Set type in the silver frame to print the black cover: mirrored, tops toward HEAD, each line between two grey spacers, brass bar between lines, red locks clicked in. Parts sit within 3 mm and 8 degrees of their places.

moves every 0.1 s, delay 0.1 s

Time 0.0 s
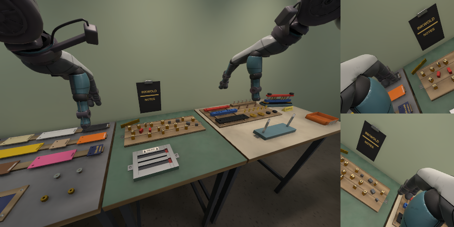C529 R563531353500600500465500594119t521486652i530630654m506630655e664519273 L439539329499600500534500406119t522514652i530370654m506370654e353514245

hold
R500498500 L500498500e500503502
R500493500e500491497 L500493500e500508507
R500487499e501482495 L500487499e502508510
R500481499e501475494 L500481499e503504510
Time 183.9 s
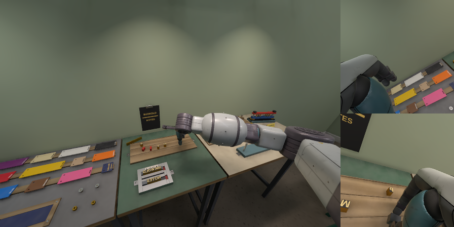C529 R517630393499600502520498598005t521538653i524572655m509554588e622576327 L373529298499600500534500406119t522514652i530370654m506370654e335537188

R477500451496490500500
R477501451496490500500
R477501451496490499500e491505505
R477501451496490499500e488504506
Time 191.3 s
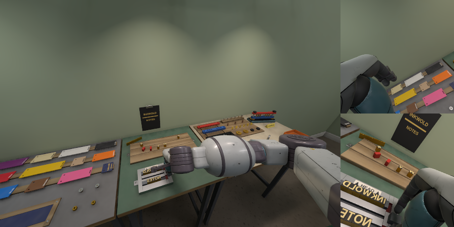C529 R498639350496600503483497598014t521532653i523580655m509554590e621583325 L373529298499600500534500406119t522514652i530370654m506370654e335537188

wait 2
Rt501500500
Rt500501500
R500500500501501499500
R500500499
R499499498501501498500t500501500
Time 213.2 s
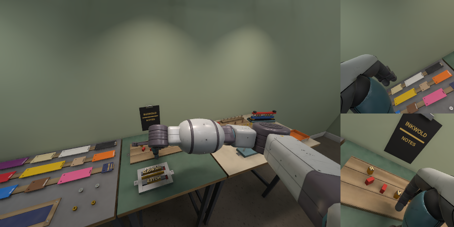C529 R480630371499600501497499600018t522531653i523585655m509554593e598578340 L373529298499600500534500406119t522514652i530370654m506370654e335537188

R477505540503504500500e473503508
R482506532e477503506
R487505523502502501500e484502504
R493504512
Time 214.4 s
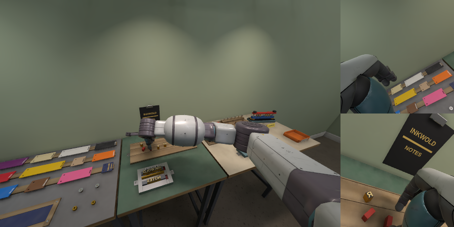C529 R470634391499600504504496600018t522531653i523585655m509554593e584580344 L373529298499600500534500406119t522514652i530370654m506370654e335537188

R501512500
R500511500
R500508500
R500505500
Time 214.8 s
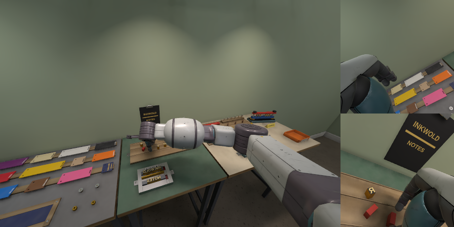C529 R470638391499600504504496600018t522531653i523585655m509554593e584582343 L373529298499600500534500406119t522514652i530370654m506370654e335537188

R500502500
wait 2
Rt499502500i500498500
Rt499503500i500496500
hold
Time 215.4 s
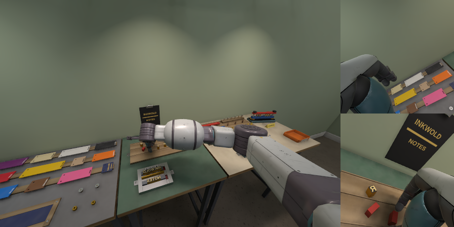C529 R470640391499600504504496600017t522531653i523585655m509554593e584583343 L373529298499600500534500406119t522514652i530370654m506370654e335537188

Rt500503500i500496500
Rt500503500i500496500
Ri500496500
Rt500503500i500496500
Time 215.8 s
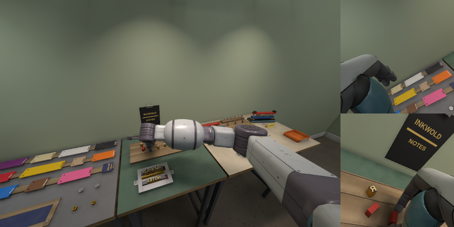C529 R470640391499600504504496600011t521535653i523580655m509554593e584583343 L373529298499600500534500406119t522514652i530370654m506370654e335537188

Rt500498500i500500501
Rt500501500i500499499m500500498
Rm500500497
R500498500t500503500i500497499m500500497
R500494500m500500497
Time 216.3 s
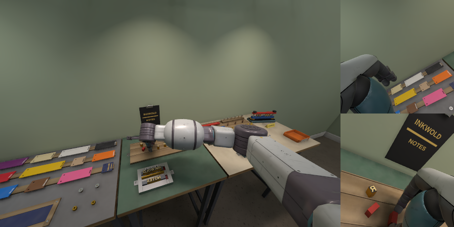C529 R470640391499600504504496600010t521535653i523578654m509554591e584583343 L373529298499600500534500406119t522514652i530370654m506370654e335537188

R500486499e501492502
R501479498e502488503
R504478494m500500499
R509484487499498501500
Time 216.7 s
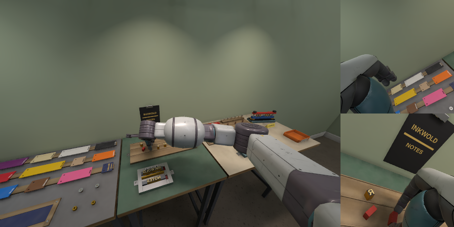C529 R470636391499600504504496600009t521536653i523578655m509554589e584580343 L373529298499600500534500406119t522514652i530370654m506370654e335537188

R514490478498497503500
R520495470497496503500e531498491
R523499463497495503500e535498488
R524500461497495504500e537499486
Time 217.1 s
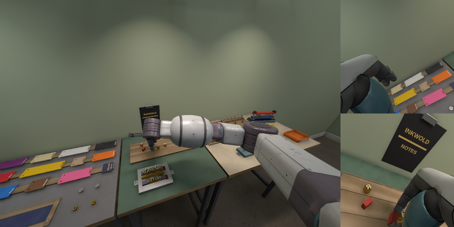C529 R474630384496600503501497600010t521536653i523578655m509554588e593579341 L373529298499600500534500406119t522514652i530370654m506370654e335537188

R525501461496495504500e537499484
R525501461496495504500e537498483
R525500461496495504500e536498481
R525502461496495503500e536497481
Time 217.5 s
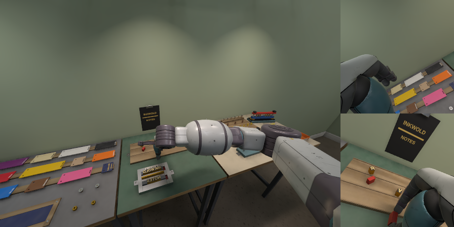C529 R484630367490600499494501600009t521536653i523578655m509554588e608578335 L373529298499600500534500406119t522514652i530370654m506370654e335537188

R524503462496495503500e534495480
R523504464496495503500e532494480
R519505469496496503500
R514506477497497502500
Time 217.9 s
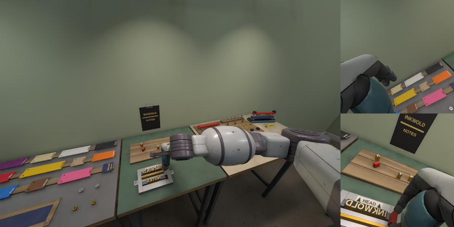C529 R494631349485599493486505599009t521536653i523578655m509554588e622577326 L373529298499600500534500406119t522514652i530370654m506370654e335537188

R508504487498498501500
R504503494
R501502499499500500500
hold
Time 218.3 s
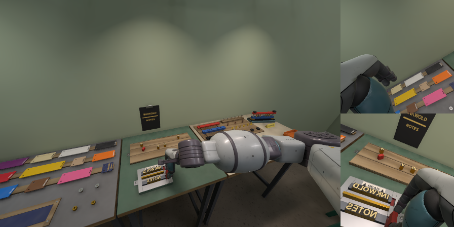C529 R498633342483598490483507598009t521536653i523578655m509554588e628576322 L373529298499600500534500406119t522514652i530370654m506370654e335537188

hold
hold
R500504502498499501500
R500508503496499502500
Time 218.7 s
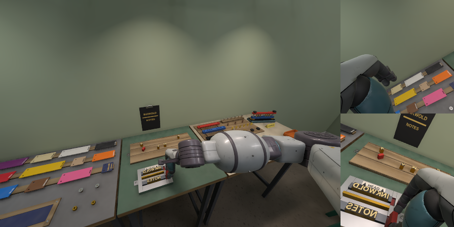C529 R498633342483598489483508598009t521536653i523578655m509554588e628576321 L373529298499600500534500406119t522514652i530370654m506370654e335537188

R500509503
R500507501
R499506499
R498504499
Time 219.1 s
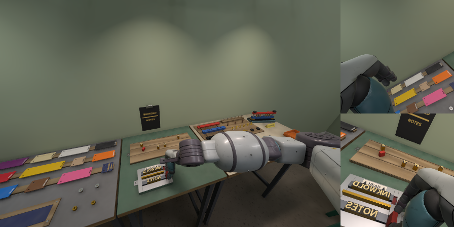C529 R498636343482597486482511598009t521536653i523578655m509554588e629577320 L373529298499600500534500406119t522514652i530370654m506370654e335537188

R498503500
R500503501
R501502502
R501501502501500499500
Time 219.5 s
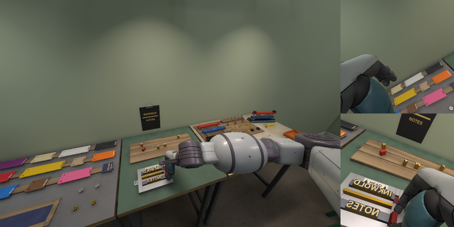C529 R498637343482597486482511598009t521536653i523578655m509554588e629578321 L373529298499600500534500406119t522514652i530370654m506370654e335537188

R499500500504500496500
R497501497508500492500
R495501496511501490500e475508516
R495501496511501490500
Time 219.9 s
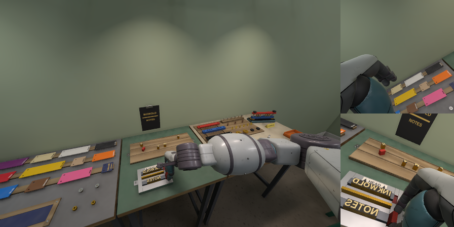C529 R498638343487599491482506598009t521536653i523577655m509554588e625580323 L373529298499600500534500406119t522514652i530370654m506370654e335537189

R497500497507500493500
R499500499
hold
hold
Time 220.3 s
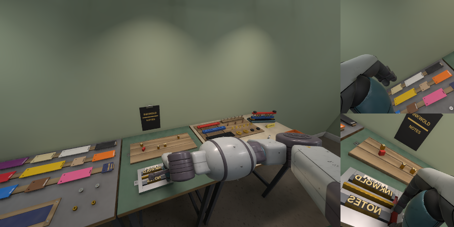C529 R497639342497600501483498599009t521536653i523577655m509554588e619582327 L373529298499600500534500406119t522514652i530370654m506370654e335537188

hold
Rt500501500i500499500
Rt500499500i500501500
hold
